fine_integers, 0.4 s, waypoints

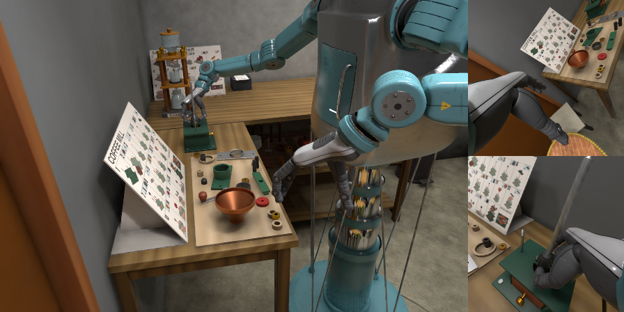R 485 -475 99, -8 43 -90, 99 17 -1, 20, tips 17 23 114, 16 71 119, 7 44 64. L 309 350 241, 0 0 -100, -86 50 0, 96, tips 15 12 123, 21 -106 124, 4 -106 125. Base. Camera 512 821 588, -12 -88 -46, -99 16 -5
48458,-47529,9869,-17812,-21115,-3956,1967,1718,2303,11406,1582,7117,11884,659,4423,6430,30886,35003,24132,-15641,27202,4,9600,1513,1196,12310,2121,-10565,12424,412,-10619,12530,0,0,0

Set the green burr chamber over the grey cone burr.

48427,-47470,9801,-17783,-21048,-3956,7018,1486,-1203,12335,1521,10345,12459,659,4378,7292,30899,34996,24144,-15641,27202,5,9600,1513,1196,12310,2121,-10564,12425,412,-10618,12530,1,1,1
